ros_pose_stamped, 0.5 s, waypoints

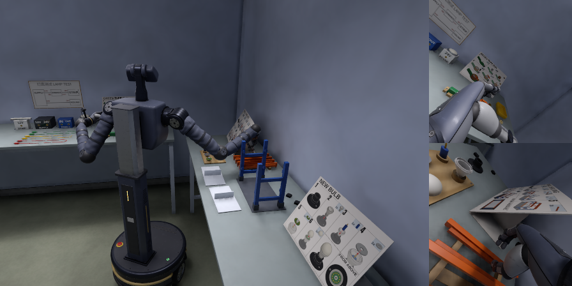R 497 -600 88, 10 -18 -98, 87 50 0, 32, tips 15 23 124, 23 70 125, 6 70 126, -10 40 66, -22 39 59. L 302 488 273, 77 -63 -5, -64 -77 -10, 96, tips 15 12 123, 21 -106 124, 4 -106 125, -13 -107 122, -28 -104 102. Base. Camera -1248 -883 855, 88 29 -38, 32 -95 3
right_pose: {position: {x: 0.4972, y: -0.6004, z: 0.0878}, orientation: {x: 0.497, y: 0.861, z: -0.053, w: 0.088}}
right_gripper: {position: 0.0316}
right_thumb: {thumb_x: 0.0149, thumb_y: 0.0234, thumb_z: 0.1242}
right_index: {index_x: 0.0234, index_y: 0.0700, index_z: 0.1254}
right_middle: {middle_x: 0.0061, middle_y: 0.0700, middle_z: 0.1257}
right_ring: {ring_x: -0.0097, ring_y: 0.0400, ring_z: 0.0657}
right_little: {little_x: -0.0216, little_y: 0.0394, little_z: 0.0593}
left_pose: {position: {x: 0.3024, y: 0.4881, z: 0.2728}, orientation: {x: 0.671, y: -0.277, z: 0.658, w: 0.200}}
left_gripper: {position: 0.0960}
left_thumb: {thumb_x: 0.0150, thumb_y: 0.0120, thumb_z: 0.1231}
left_index: {index_x: 0.0211, index_y: -0.1056, index_z: 0.1242}
left_middle: {middle_x: 0.0040, middle_y: -0.1062, middle_z: 0.1253}
left_ring: {ring_x: -0.0126, ring_y: -0.1069, ring_z: 0.1215}
left_little: {little_x: -0.0281, little_y: -0.1044, little_z: 0.1022}
base: {forward: 0.0000, left: 0.0000, turn_left: 0.000}

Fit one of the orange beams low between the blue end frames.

right_pose: {position: {x: 0.5017, y: -0.6050, z: 0.0359}, orientation: {x: 0.501, y: 0.859, z: -0.052, w: 0.091}}
right_gripper: {position: 0.0317}
right_thumb: {thumb_x: 0.0142, thumb_y: 0.0225, thumb_z: 0.1241}
right_index: {index_x: 0.0238, index_y: 0.0705, index_z: 0.1259}
right_middle: {middle_x: 0.0061, middle_y: 0.0699, middle_z: 0.1257}
right_ring: {ring_x: -0.0097, ring_y: 0.0401, ring_z: 0.0650}
right_little: {little_x: -0.0214, little_y: 0.0393, little_z: 0.0589}
